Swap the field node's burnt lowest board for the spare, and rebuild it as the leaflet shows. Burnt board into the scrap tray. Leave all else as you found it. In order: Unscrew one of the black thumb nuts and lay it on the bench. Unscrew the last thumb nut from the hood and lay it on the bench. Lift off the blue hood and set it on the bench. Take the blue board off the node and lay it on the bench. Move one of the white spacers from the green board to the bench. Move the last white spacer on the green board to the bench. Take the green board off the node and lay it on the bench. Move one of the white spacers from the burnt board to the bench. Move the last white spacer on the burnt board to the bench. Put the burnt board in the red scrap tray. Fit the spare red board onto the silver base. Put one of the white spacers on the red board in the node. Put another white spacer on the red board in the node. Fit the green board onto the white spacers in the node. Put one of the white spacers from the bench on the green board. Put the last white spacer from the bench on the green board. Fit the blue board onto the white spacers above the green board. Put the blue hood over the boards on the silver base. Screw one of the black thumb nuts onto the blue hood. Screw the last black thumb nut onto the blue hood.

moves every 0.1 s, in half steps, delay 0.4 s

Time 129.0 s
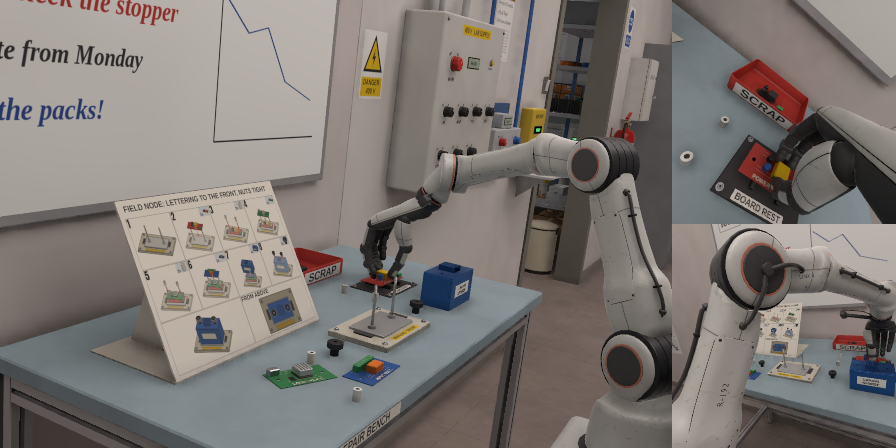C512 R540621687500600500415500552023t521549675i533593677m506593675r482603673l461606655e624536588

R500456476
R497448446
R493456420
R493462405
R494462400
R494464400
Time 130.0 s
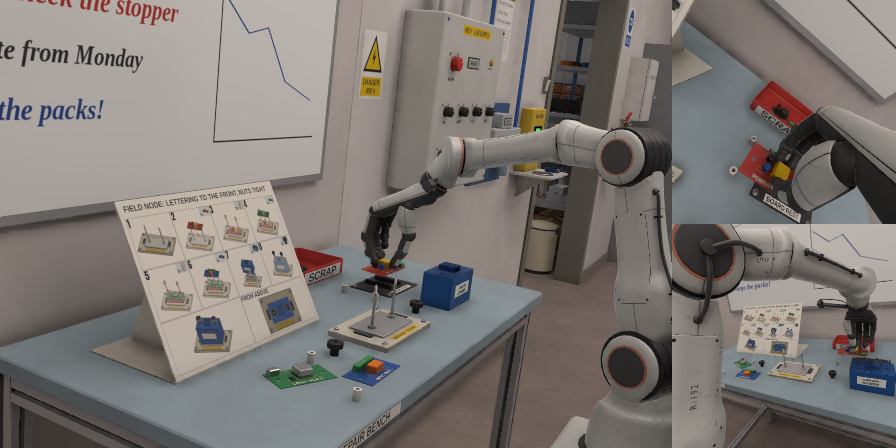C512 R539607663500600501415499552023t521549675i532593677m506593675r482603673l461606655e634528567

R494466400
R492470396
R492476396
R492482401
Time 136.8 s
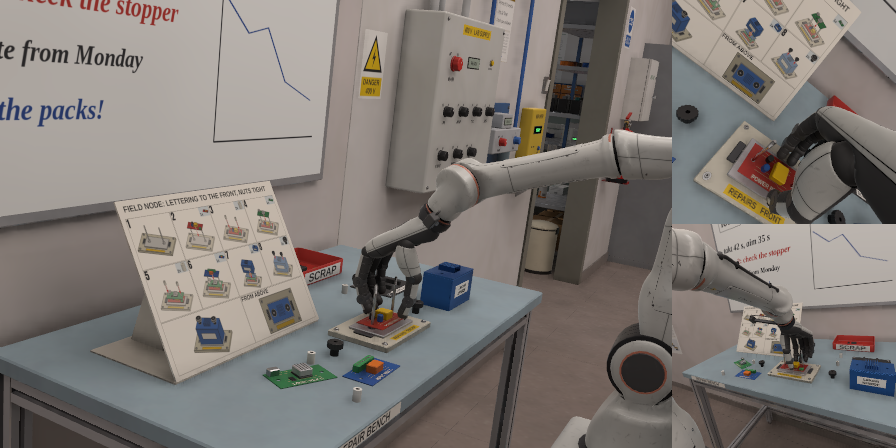C512 R535615606505600497414506550050t518531676i529603678m506603678r482603673l461606655e652527549

R501480502
hold
hold
R502500499
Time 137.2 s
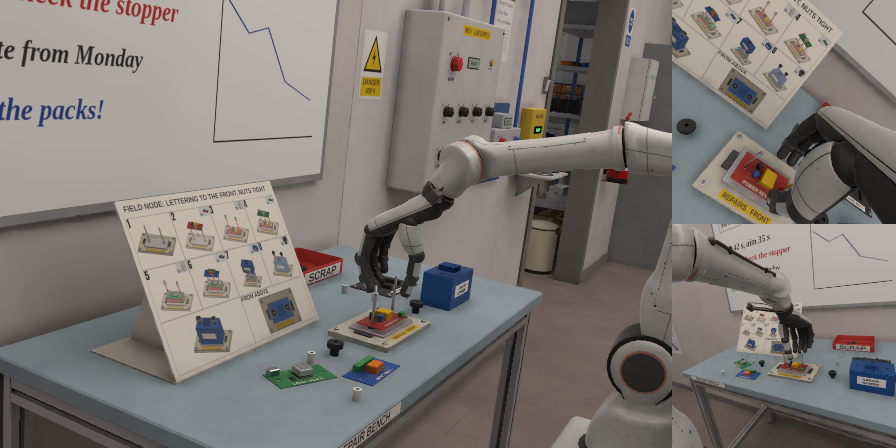C512 R535605606505600497414505550050t518531676i529603678m506603678r482603673l461606655e654527548

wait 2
R499476503t503506500i504495499m503494499r502457464l508458479
R498454508t503511500i504489499m503488499r504454421l510446442
R495452525t503512500i503489500m502488500l507463433
R491468543t501510500i501490500m501489500
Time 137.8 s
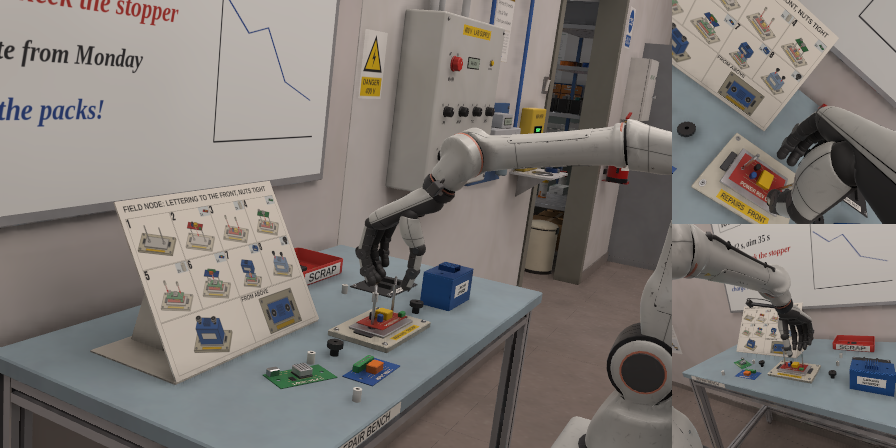C512 R535603606505600497414506550050t518531676i529603678m506603678r482603673l461606655e654527548

R482484569501502502500t500503500i500496500m500495500
R476496589503502505500t500503500i500495500m500497500
R476510599502502506500t500503499i500499500m500498499l500500499
R478520598503502505500t502516495i499493498m500492497r500501497l500500497
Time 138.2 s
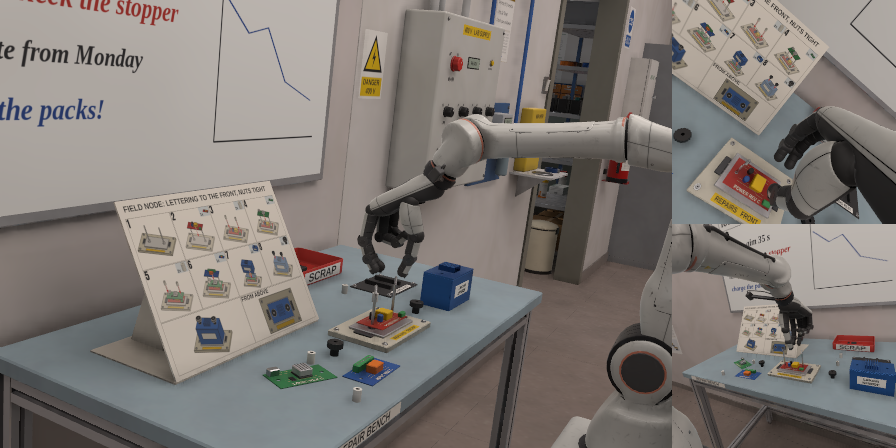C512 R534595610505600497414506550028t521542676i534592678m509591678r486557596l470554591e651526549

R476530596505502507500t500501500i500499500m500499500r499500500l500499500
R476536596505502507500t501509498i499495499m500496499r500500498l500500498
R477540594505502507500t499492503i501502501m500504502r500500502l500500501
R477538591505502507500t499495502
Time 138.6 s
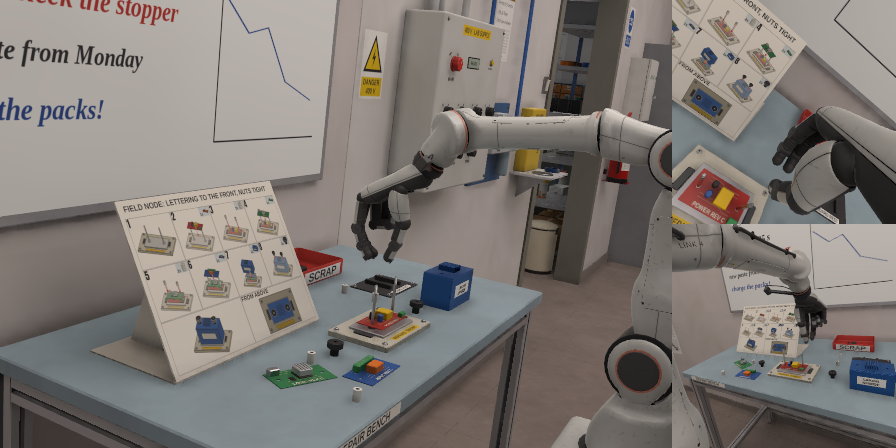C512 R529595629502600498414503551017t521547676i534587678m509585677r486557594l470556585e639526557

R477538591506502505500
R480536584506502505500
R486534561
R493532539503500505500
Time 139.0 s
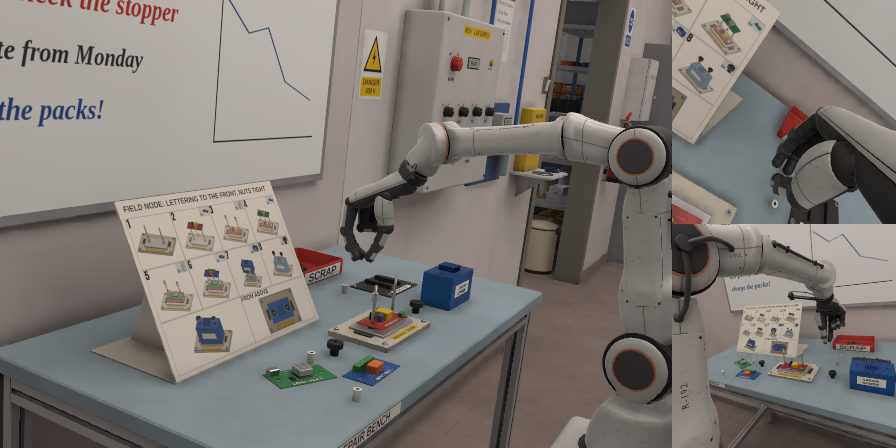C512 R523603650499600499414500552011t522551676i533584677m509583677r486557593l469556584e628529569

R497518517
hold
hold
hold
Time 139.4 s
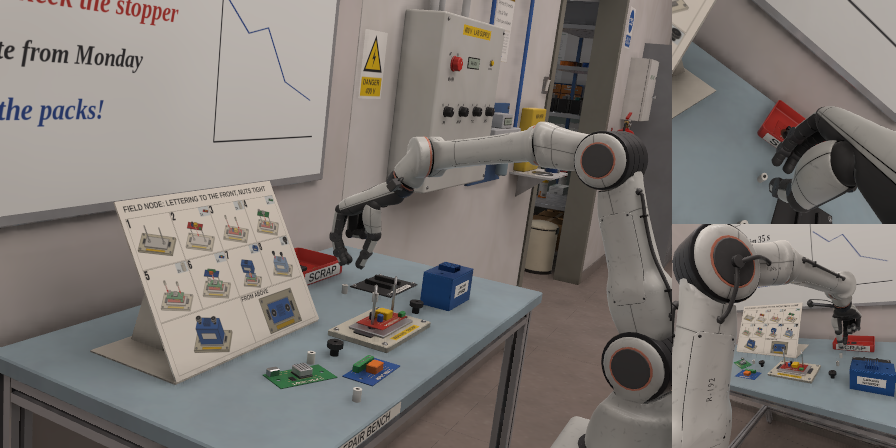C512 R518611666497600501415497552017t521548677i534585678m509586678r486557594l469556584e621533578

hold
hold
hold
R502496496
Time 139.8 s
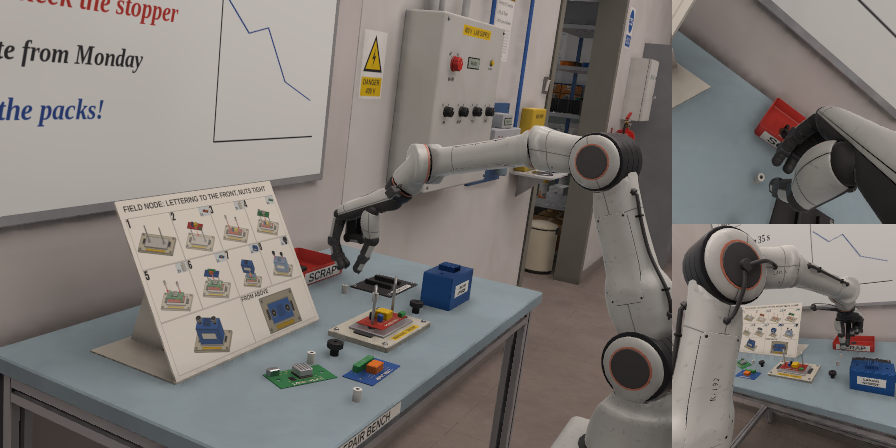C512 R518613667496600502415495552017t521548677i534585678m509586678r486557594l469556584e621533578

hold
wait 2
R496516491
R491532480
R493536483
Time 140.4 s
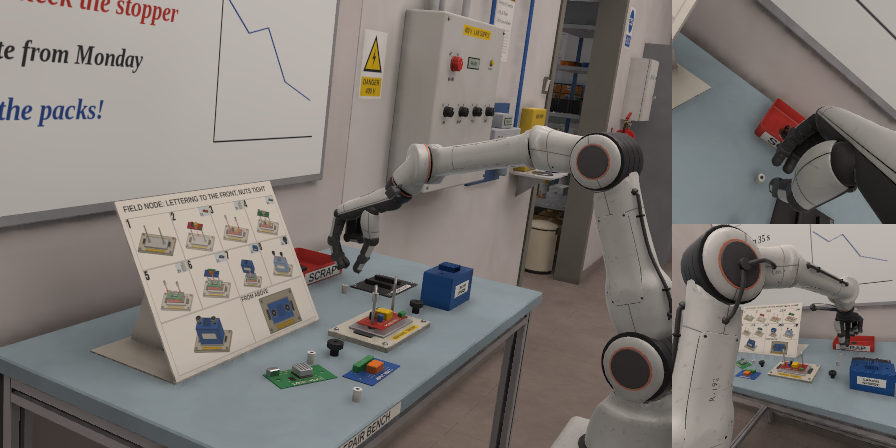C512 R518613667496600502415495552017t521548677i534585678m509586678r486557594l469556584e621533578

R499530491
R502530496
R501528497
R502514499
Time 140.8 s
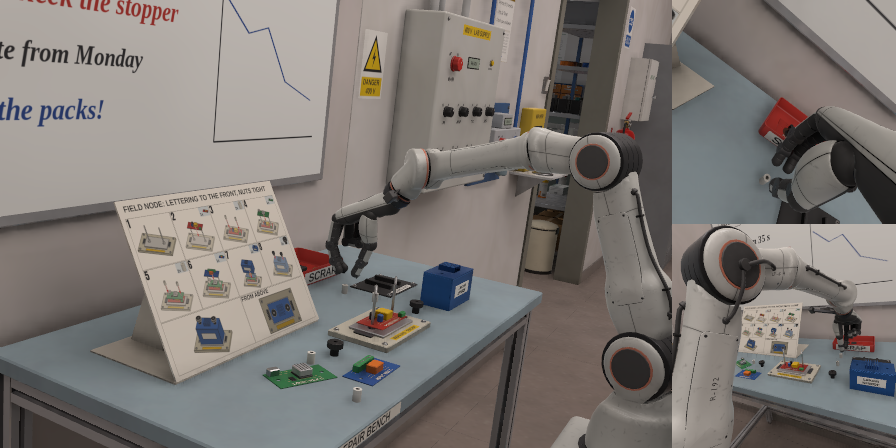C512 R516618664496600502415496552017t521548677i534585678m509586678r486557594l469556584e620533578

hold
hold
R502498499
Rt500504500i500498500m500497500
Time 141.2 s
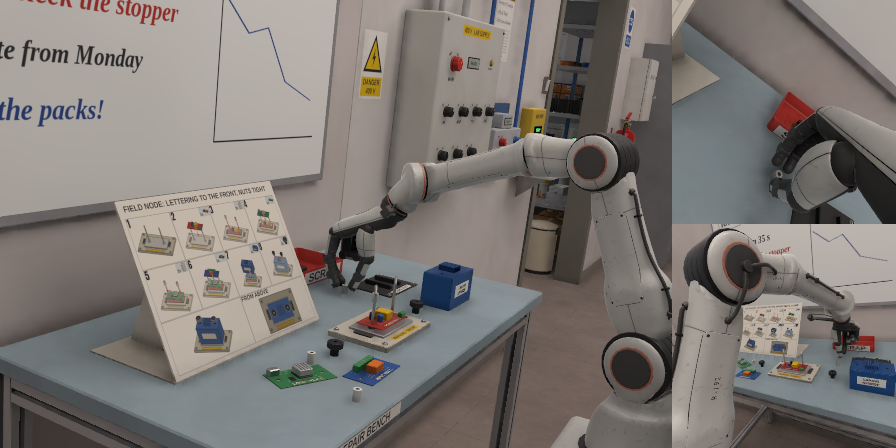C512 R516624664496600502415495552017t521548677i534585678m509586678r486557594l469556584e620533578

Rt500506500i500496500m500495500
Rt500506500m500495500
Rt500505500i500496500m500495500
Rt500505500i500496500m500495500
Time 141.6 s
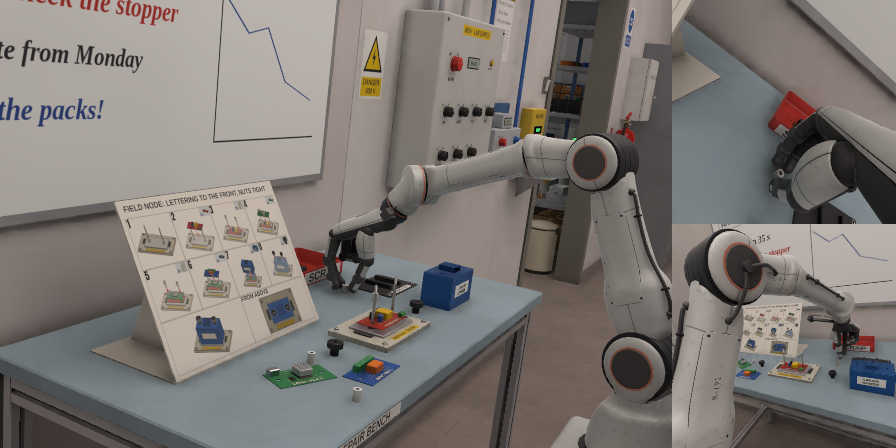C512 R516624664496600502415495552015t521548677i534585678m509585678r486557594l469556584e620533578

Rt500500499i500496500m500498499
Rt500502499i499500500
Rt500507498i499499499m500497498r500500498l501500498
R502496496r500500496l501501496
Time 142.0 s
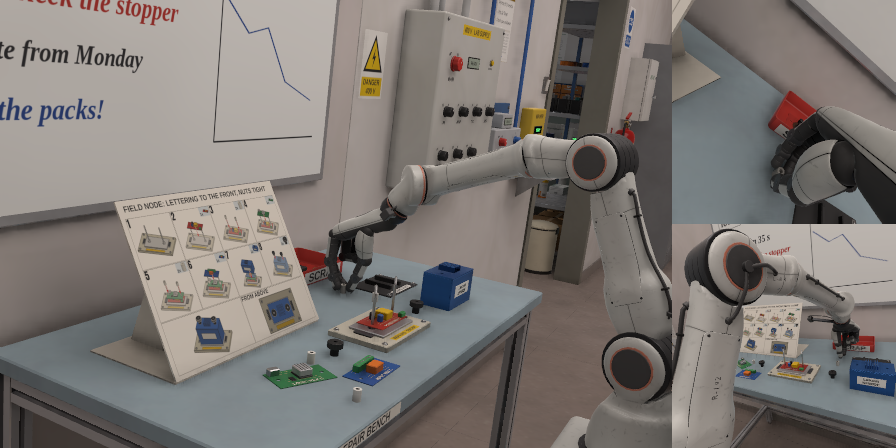C512 R516624664496600502415495552004t521554677i534580678m509579679r486557594l469556584e620533578

R504480481r500500496
R507462461t500505498r500500496l501501496
R513454438i499497499r500500496l500501497
R517454415r500500496l500501497
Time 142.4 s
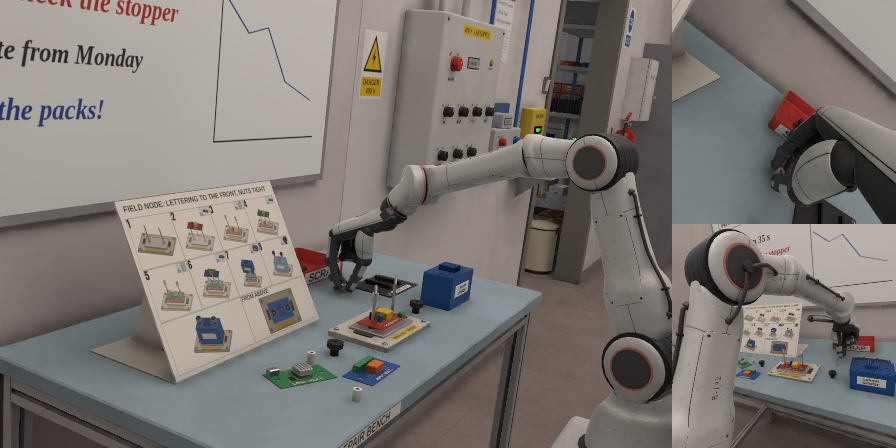C512 R516624663496600502415495552003t521555677i534580678m509579678r486557592l470556582e620533578

R517454405
R516454404r499501498l500500498
R517454405499500498500
R519454407r500502498
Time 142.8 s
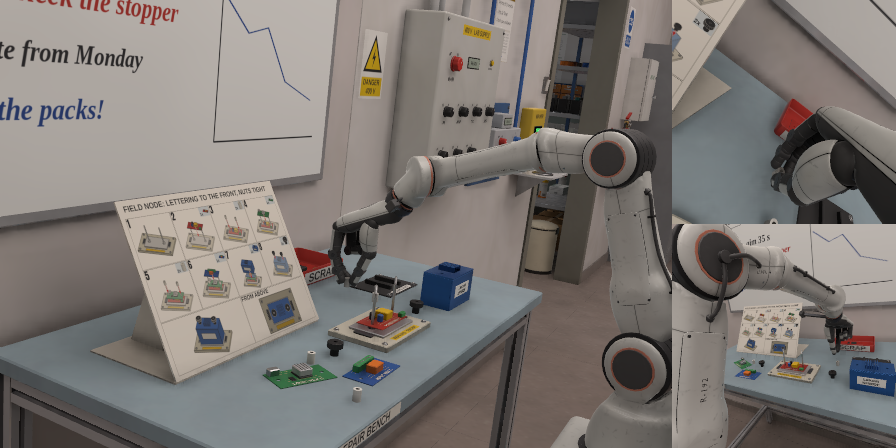C512 R518615651495600503415495552003t521555676i534580678m509579678r486557587l470557578e627529569

R517454405
R516456407
R516456407
R517458405
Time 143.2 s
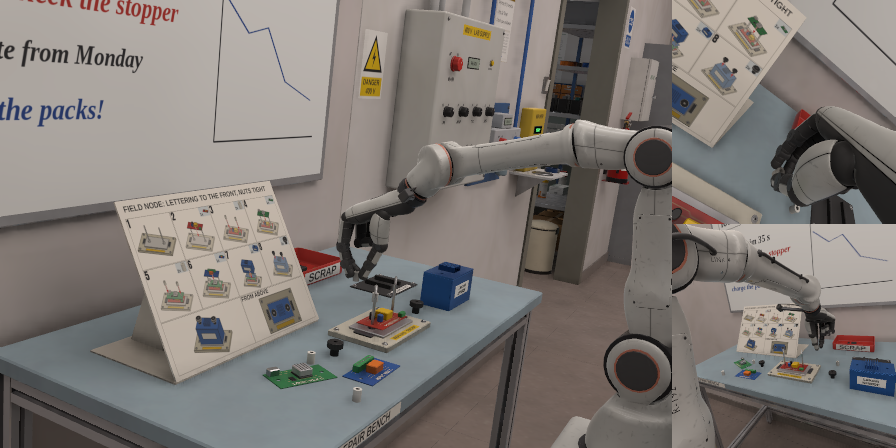C512 R522606630495600504415494552003t521555676i534580678m509578678r486558584l469558576e640526556

R516464411
R514476418
R510498440
R506518467
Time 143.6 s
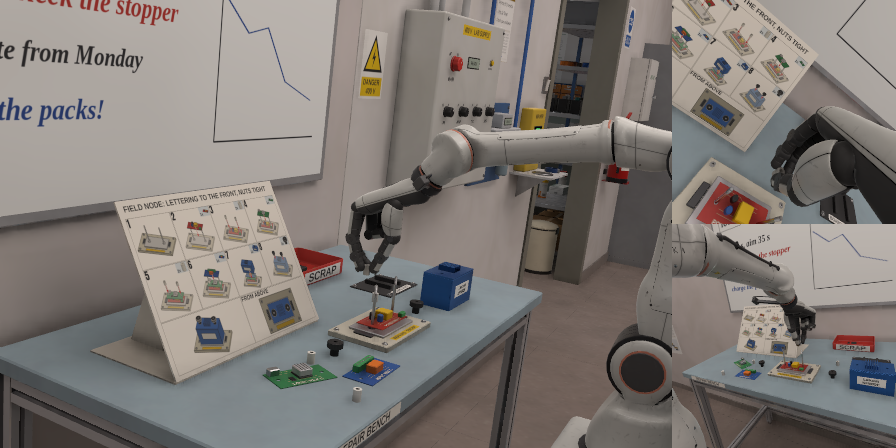C512 R526596609495600504415494553003t521555676i534580678m509578678r486559584l469557576e653527549

R503516486
hold
hold
R501500502
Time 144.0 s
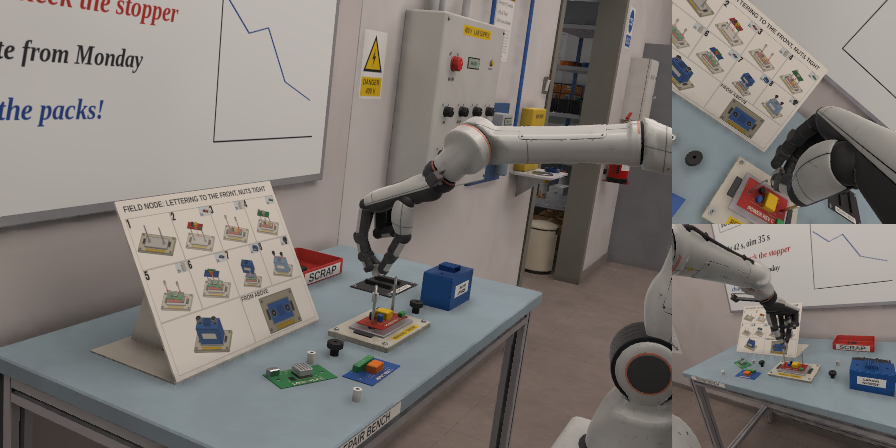C512 R528595596496600504415494553003t521555676i534580678m509578678r486559584l469557576e660528548

hold
hold
hold
R501500502
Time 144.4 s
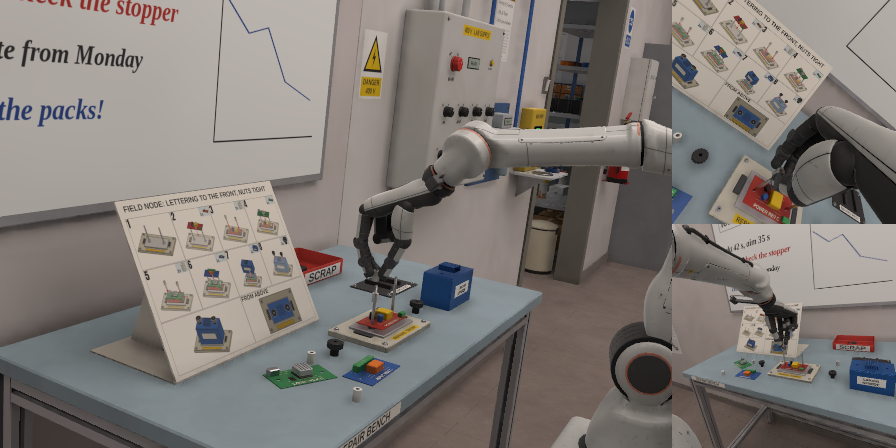C512 R528596596496600503415495552003t521555676i534580678m509578678r486559584l469557576e659528548

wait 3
R504506499
R506512501
R504512499
R503508501
R503506501
R501506502
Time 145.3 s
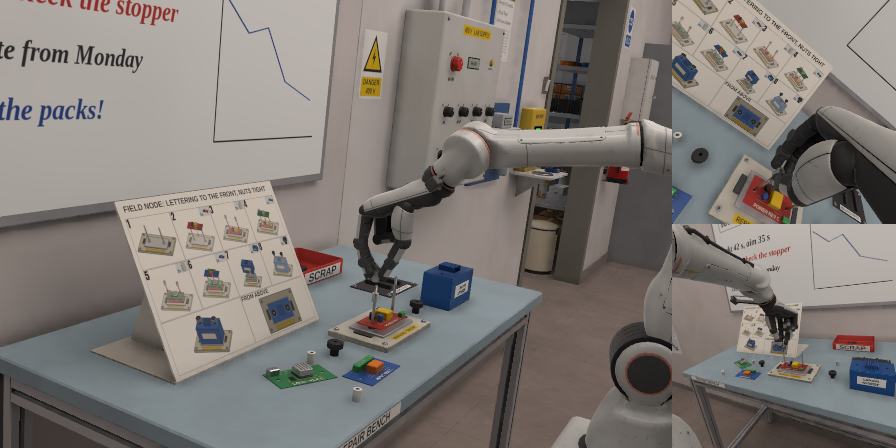C512 R528597596496600503415495552003t521555676i534580678m509578678r486559584l469557576e660528548

R500504500
hold
hold
hold
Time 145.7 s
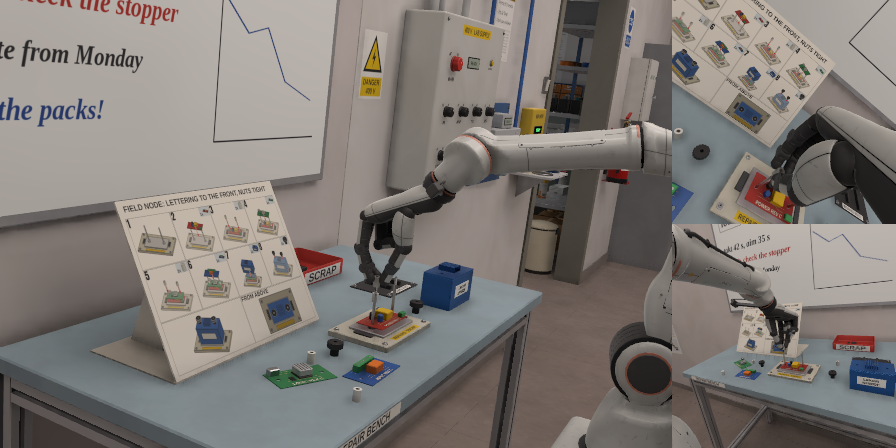C512 R529599596496600503415495552003t521555676i534580678m509578678r486559584l469557576e660528548

R501520502
R501540502
R503552501
R503552501
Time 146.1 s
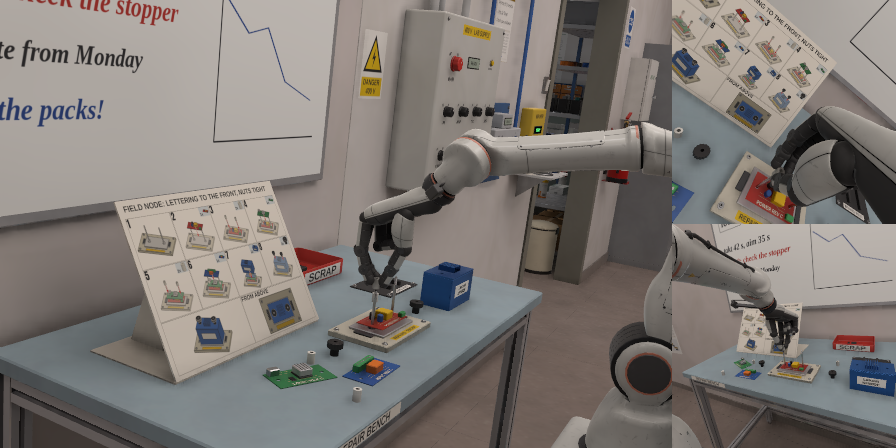C512 R529600596496600503415495552003t521555676i534580678m509578678r486559584l469557576e660528548

R500548500
R500544500
R503534501
R503520501
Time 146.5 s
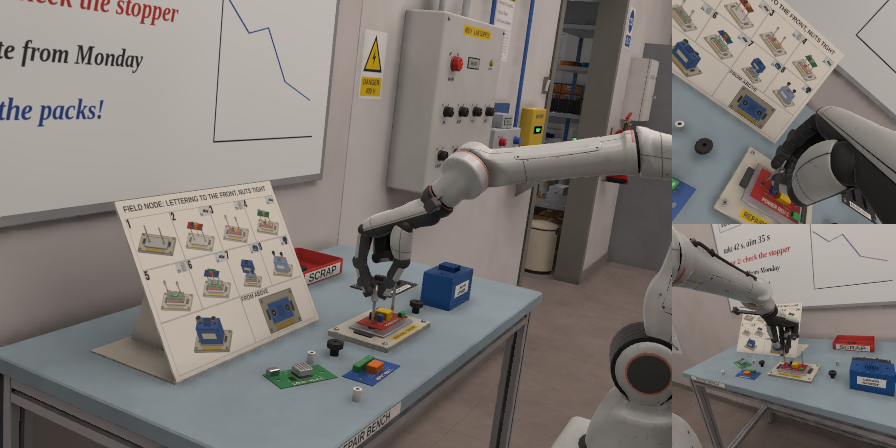C512 R529608596496600503415496552003t521555676i534580678m509578678r486559584l469557576e658527549

hold
Rt499504499i500499500m500499500r499500501
Rl501500501
hold
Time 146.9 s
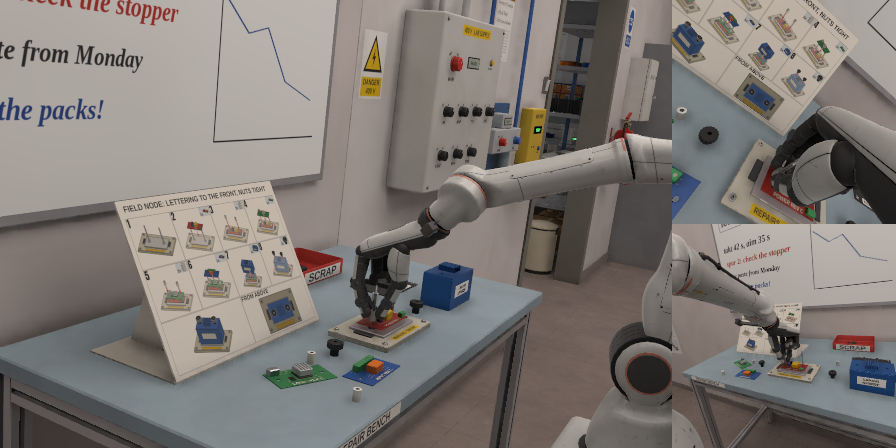C512 R529617596496600503415495552003t521555676i533580678m509578678r486559584l469557576e656527549

Rt500503500r500500501
Rt500501500i500499500m500499500r501500500l500500499
Rt500499500i500501500m500501500r500500499
R501502502i500502500m500502500
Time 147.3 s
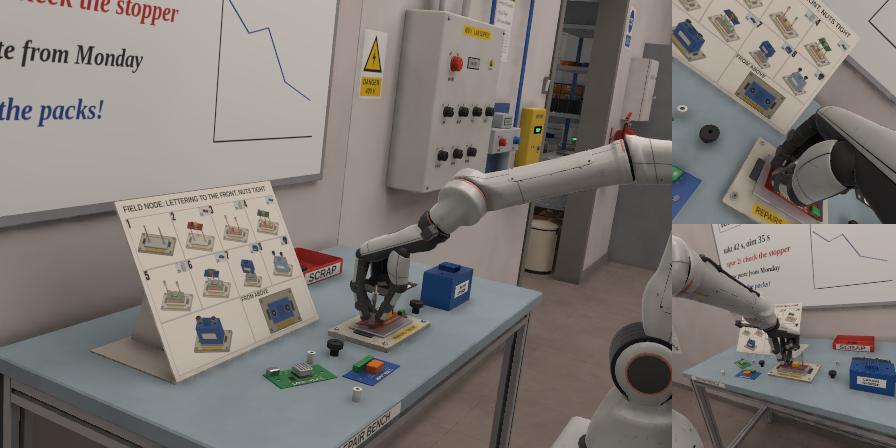C512 R529617596496600503415495552003t521555677i534580678m509578678r485559585l469557576e656527549

Rt500498500i500503500m500503500
Rt500497500i500503500m500504501
Rt500494500i500505500m500508501r500500502l500500502
Rt500493500i500502500m500509501r500498504l500500504
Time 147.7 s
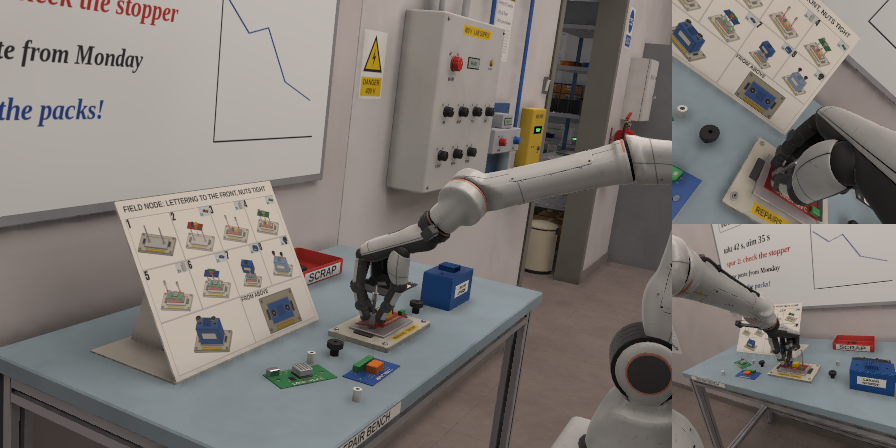C512 R529617596496600503415495552005t521553677i534581678m509578678r486559584l469557576e656527549

Rt500493500i500501500m500510501r500498507l500500504
Rt500494500m500509502r500499506
R501498502r500500503l501500502
R501478502r500500503l501500502
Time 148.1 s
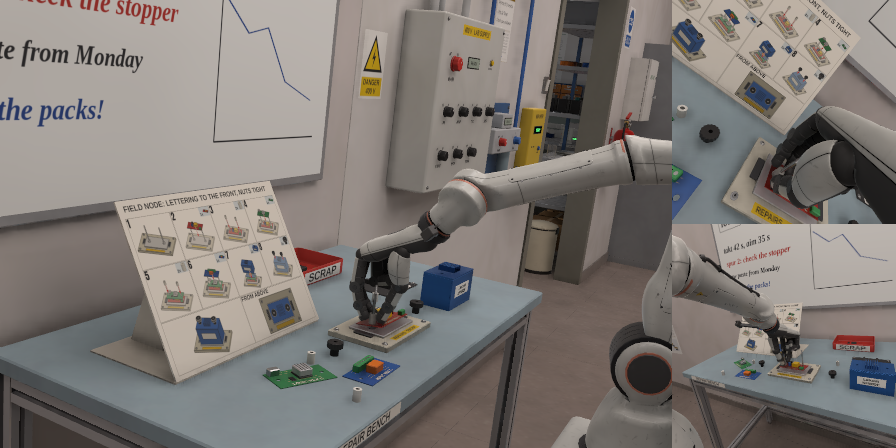C512 R529618596496600503415495552011t521551676i534586678m509580676r486559585l469557577e656527549

R501454502t501506499i499498499m500501500r500500502l501498504
R501438502t502515497i499494498m500493498r500501498l501499500
R501436502t502524493i498490497m499488496r500500496l501500497
R498434501t500497501i500502501m500501501r500500501l501500502
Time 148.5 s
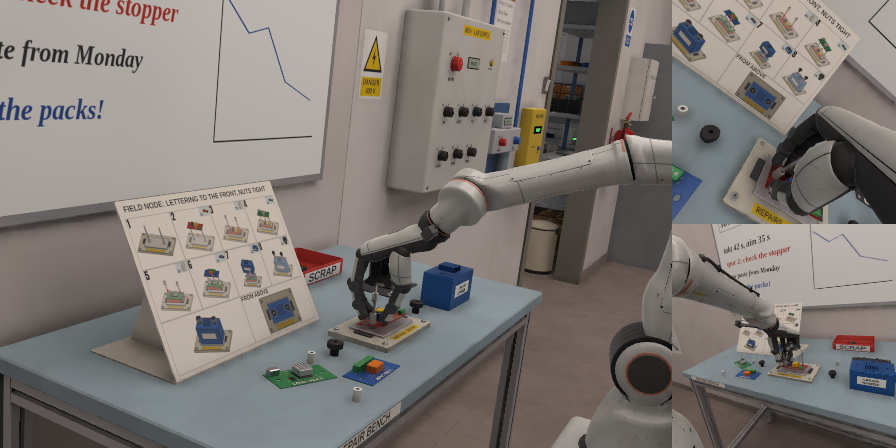C512 R529617596496600503415495552022t521544676i534586678m509589678r486557592l469557581e657527549

R499436498t499489503i501506502m500503502l500500503
R498440487500504500500t499486504
R497456468500508500500t499495501l500500501
R495482440500516500500t500499500
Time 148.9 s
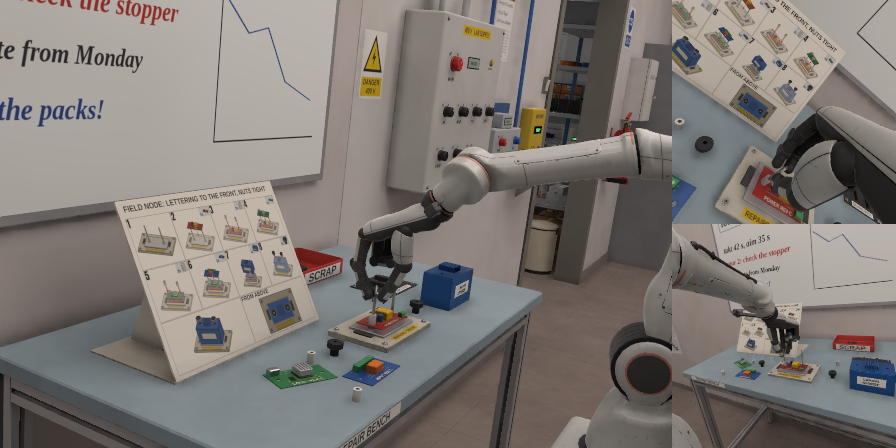C512 R529604596496600503415495553000t523559673i532578676m508581675r486557590l470556581e660528548

R492510418499522498500t500501500
R491522402499528498500
R490528398500530500500
R490530398500528500500
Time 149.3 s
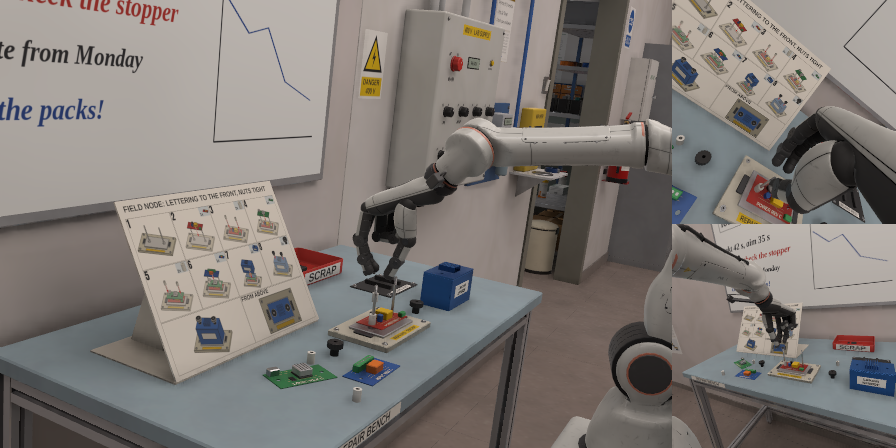C512 R528593591495600503418494556018t521546677i534585678m509586678r486557594l469556584e662528549

R490530400499526498500
R490530400498528497500
R490530400498528497500
R490530398498528497500
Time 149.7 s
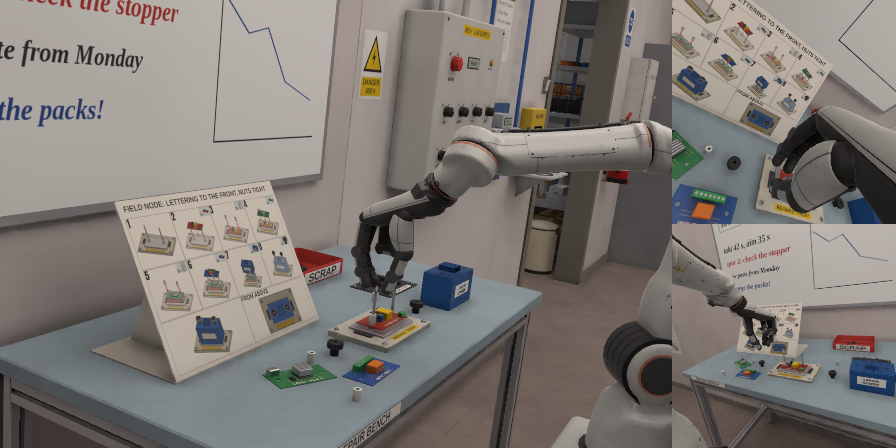C512 R526598570495600505432494573018t521547677i534585678m509586678r486557594l470556585e657527555

R490530400496528498500
R492530404496526498500
R493530412499524498500
R495530436499518498500
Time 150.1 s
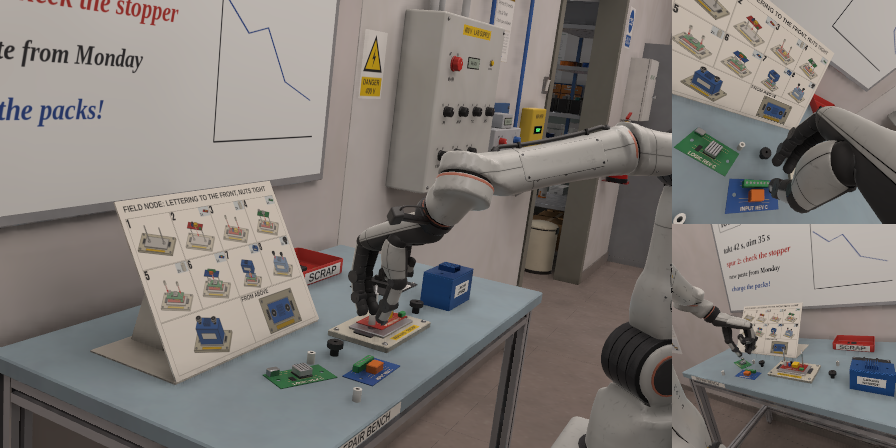C512 R524604548497600506450493586018t521547677i534585678m509586678r486557594l470556585e641526552

R497530461496510498500
R499518484496504498500
R501506497
hold
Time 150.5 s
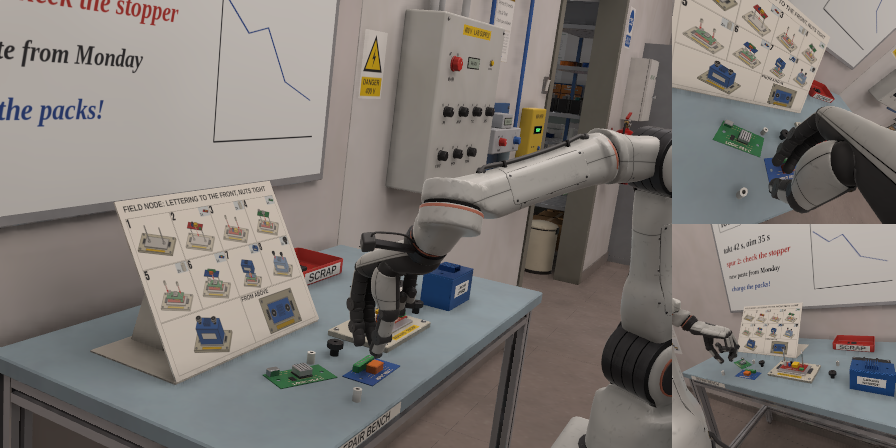C512 R522610527498600506468493594018t521547677i534585678m509586678r486557594l470556585e627528543

hold
hold
hold
R491516497
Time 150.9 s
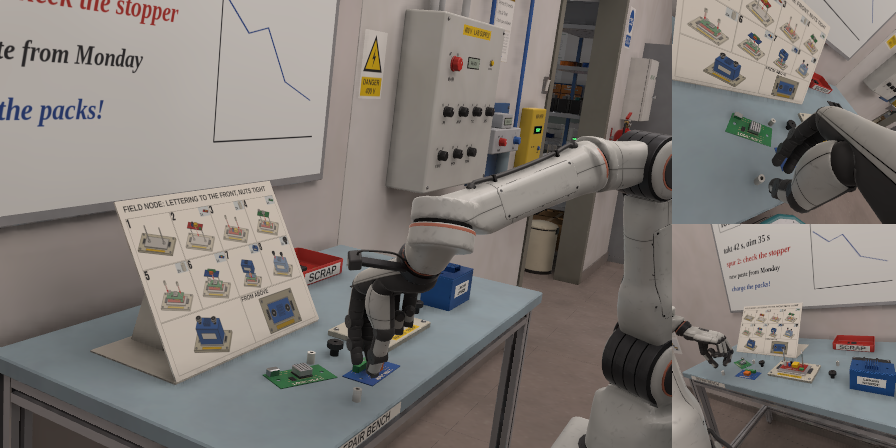C512 R522613524499600505471494595018t521547677i534585678m509586678r486557594l470556585e624529542

R483532492
R485538493
R493530497
R500528500
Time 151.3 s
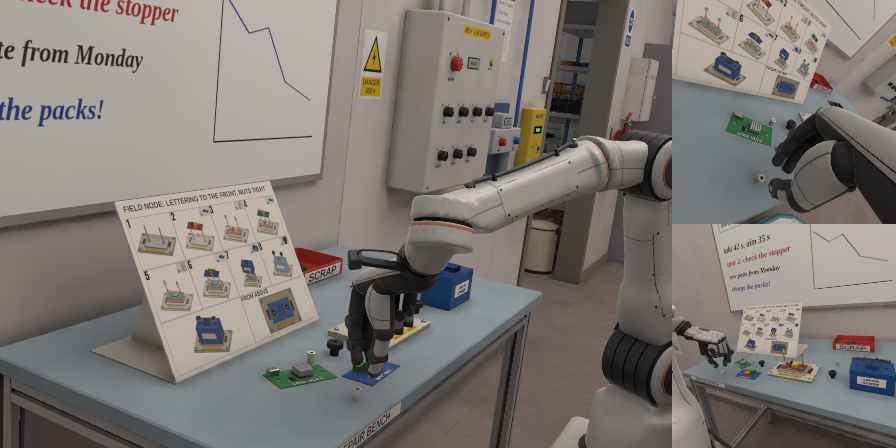C512 R521614523499600505471495595018t521547677i534585678m509586678r486557594l470556585e623529541

R501526502
R501516502
hold
hold
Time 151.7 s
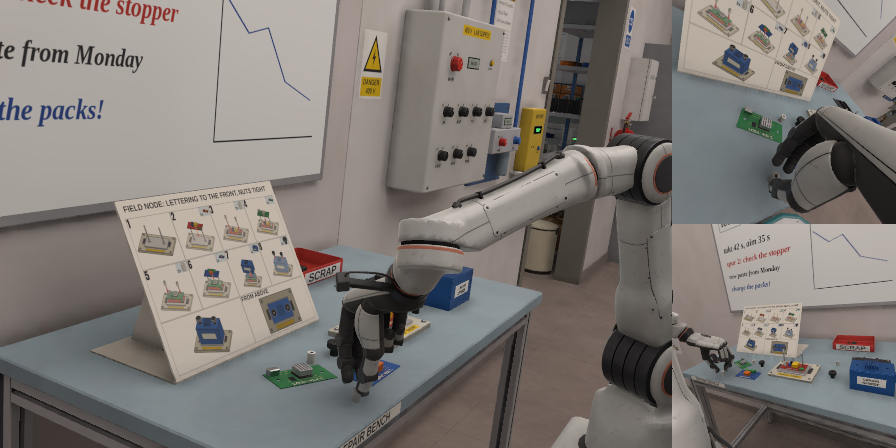C512 R518622522499600505471495595018t521547677i534585678m509586678r486557594l470556585e620531539

hold
hold
hold
Rt500506500i500495500m500495500
hold
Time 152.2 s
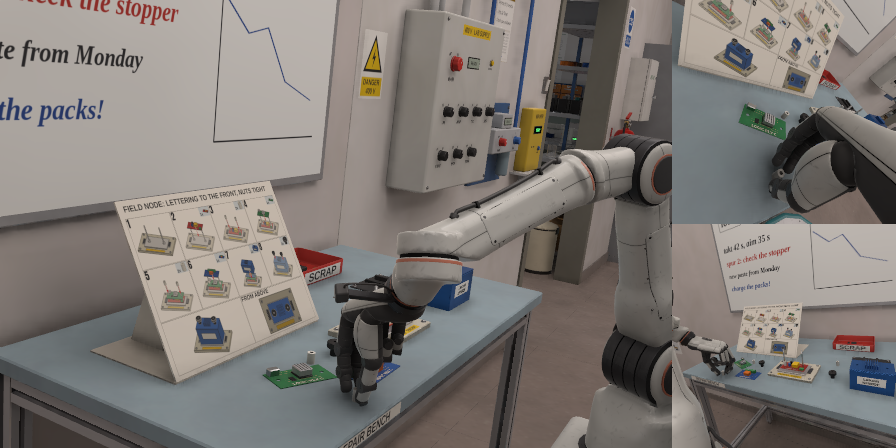C512 R518624522499600505471495595018t521547677i534585678m509586678r486557594l470556585e619531539

Rt500506500i500494500m500495500
Rt500505500i500494500m500495500
Rt500505500i500494500m500495500
Rt500502499i500499499m500499499
Rt500506498i499498499m500499499r500500498l501500499
Rr500500496l501500496
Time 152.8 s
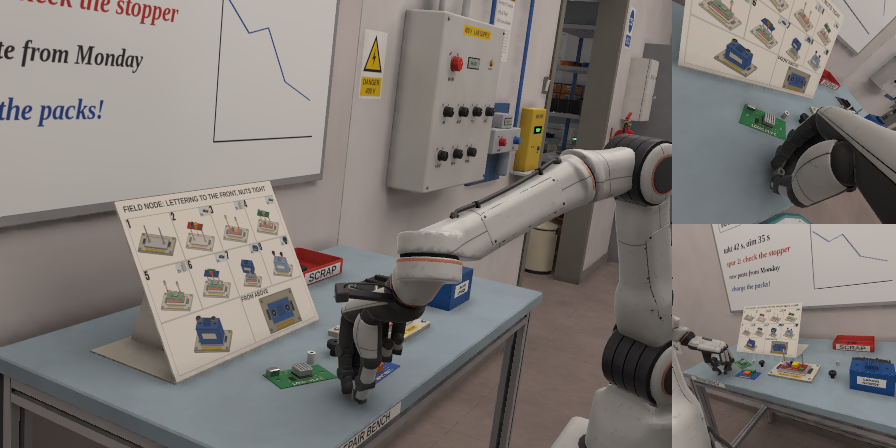C512 R518624522499600505471495595005t521553677i534579679m509580678r486557594l470556585e619531539

R505490511i499497499m500497499r500500496
R508472529r500500496l501500496
R513458554r500500496l500501497
R519454577r500501496l500501497
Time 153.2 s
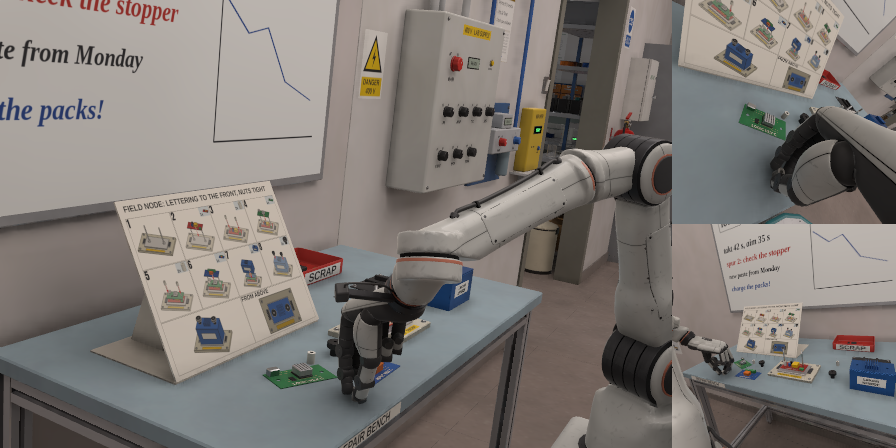C512 R518624522499600505471495595003t521554677i534578679m509580678r486557592l470556583e619531539

R521454590
R522456592t501506498r500501497l500501498
R524456595
R524456595
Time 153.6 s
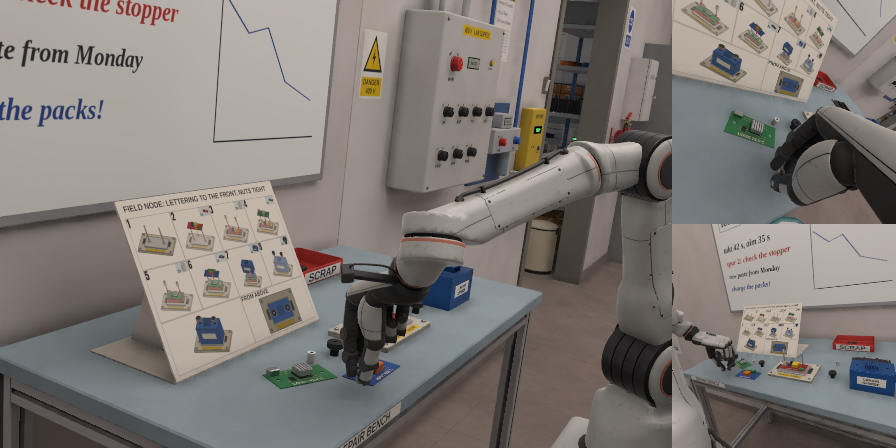C512 R521617533499600505470495595003t521554677i534578678m509579678r486557587l470557578e626528545

R523456593r499501499
R521454595
R521456595
R523458596
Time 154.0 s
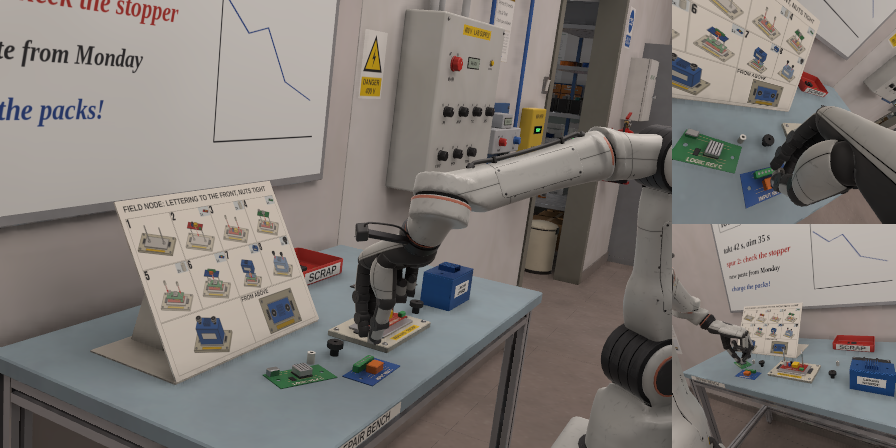C512 R526607553499600504470496595003t522555677i534578678m509579678r486558584l469558576e638526551

R524464598
R524474598
R524480602
R524488602
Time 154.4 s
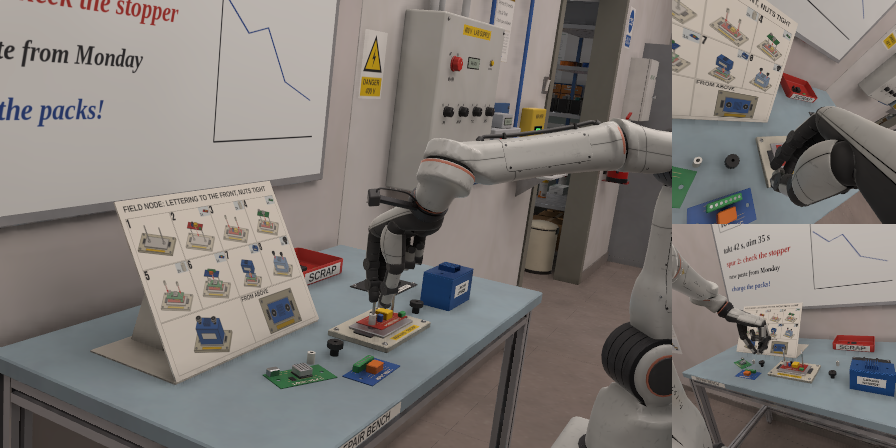C512 R530598574499600504470496595003t522555677i534578678m509579678r486559584l469558576e648526554

R524492602
R523496596
R517504578
R512518553
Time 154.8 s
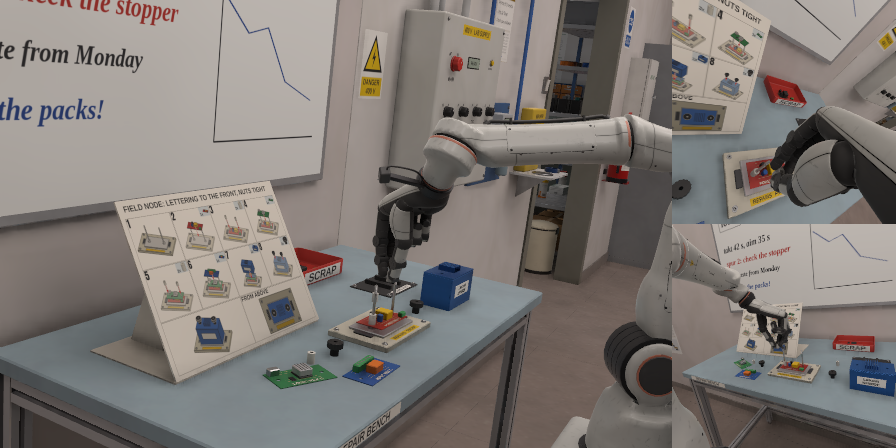C512 R535594596499600503470496595003t522555677i534578678m509579678r486559584l469558576e653527552

R508522526
hold
hold
R500500500
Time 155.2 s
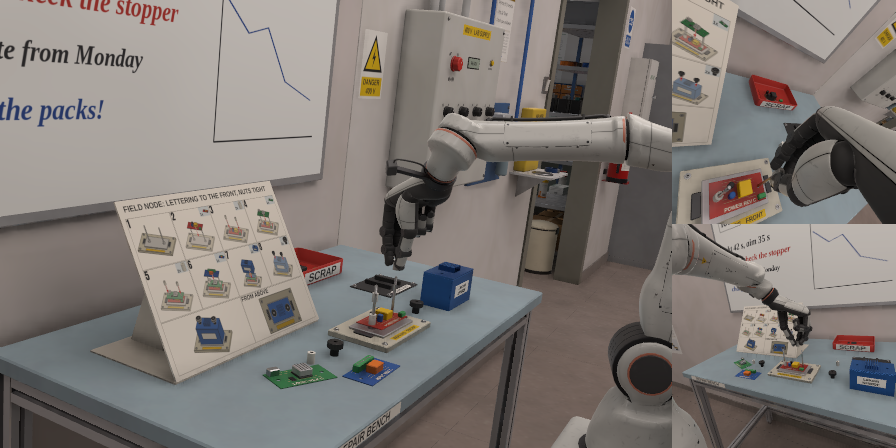C512 R539595613499600503470496595003t522555677i534578678m509579678r486559584l469558576e653527551

hold
R500502500
R502506499
R502510499
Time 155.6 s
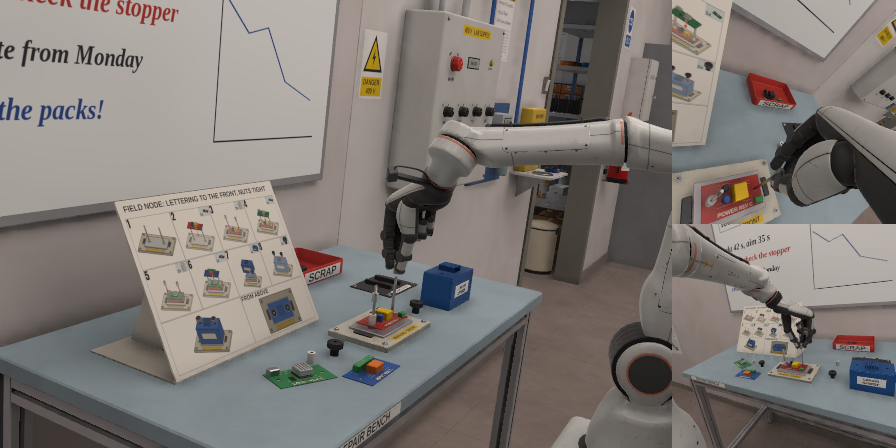C512 R539596614499600505470495595003t522555677i534578678m509579678r486559584l469558576e653527550

R500508500
R500508500
R502508499
R502506499
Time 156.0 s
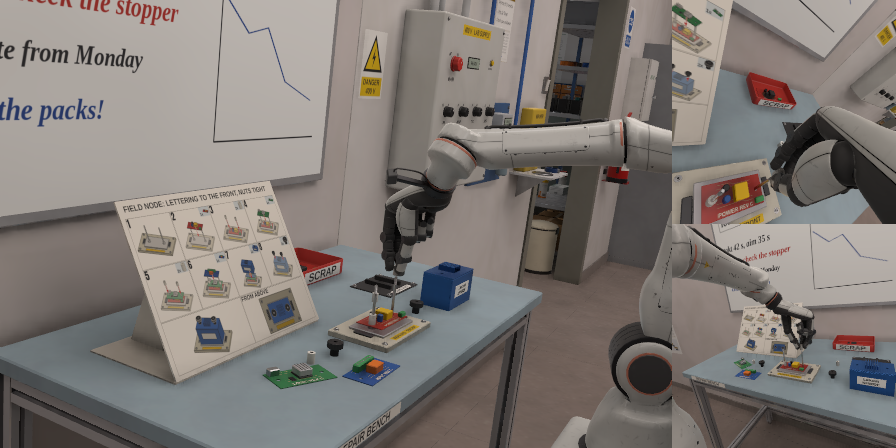C512 R539598614499600505470495595003t522555677i534578678m509579678r486559584l469558576e653527551

hold
hold
hold
R501518502
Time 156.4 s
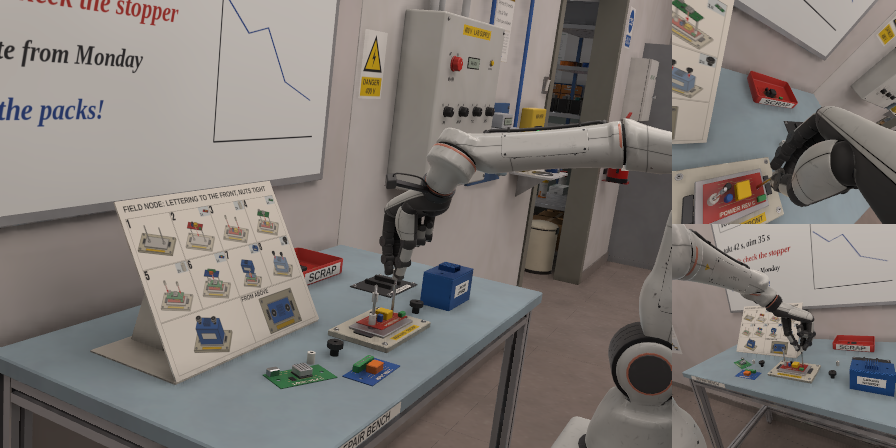C512 R539600614499600505470495595003t522555677i534578678m509579678r486559584l469558576e653527551

R503538501
R503550501
R503550501
R503546501
R503540501
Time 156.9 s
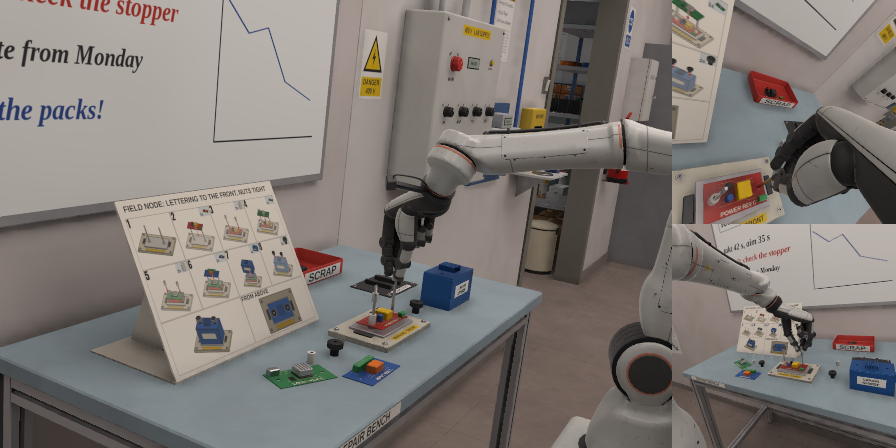C512 R539602614499600505470495595003t522555677i534578678m509579678r486559584l469558576e653526551

R502528499
R502518499
Rt500505499m500497498r500501500
hold
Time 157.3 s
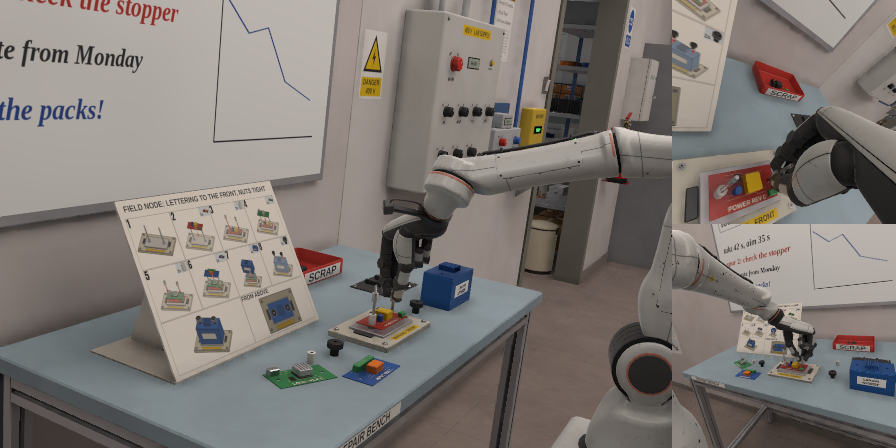C512 R539613614499600505470495595003t522555677i534578678m509579678r486559584l469558576e651526551

hold
hold
Rt500502499i500498499m500498499
Rt500500499i500499500m500499500
